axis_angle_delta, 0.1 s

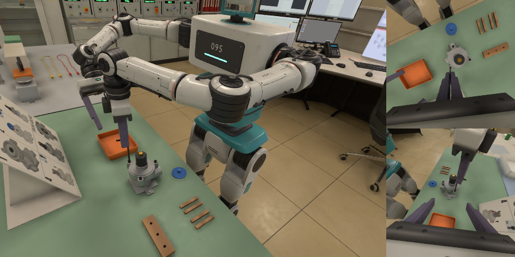R 445 -172 175, 0 71 -70, 100 0 0, 100. L 471 -52 168, 0 0 -100, 36 93 0, 4. Base. Camera 702 468 612, -59 -57 -57, -73 67 8

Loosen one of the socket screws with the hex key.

left position: 0.0 -0.1 0.0; rotation: 0.00 0.00 -1.00 8.5; gripper: 0.0
